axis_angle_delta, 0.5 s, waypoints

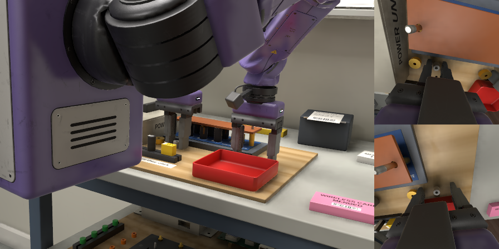R 512 -122 22, 0 0 -100, 12 -99 0, 66. L 491 66 22, 0 0 -100, 11 -99 0, 25. Base. Camera -258 -519 288, 78 58 -23, 61 -79 5

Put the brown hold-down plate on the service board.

right position: 0.0 0.0 3.3; rotation: 0.00 0.00 1.00 2.0
left position: 0.0 0.0 3.2; rotation: -0.84 -0.49 -0.22 0.1
base: 0.0 0.0 0.0
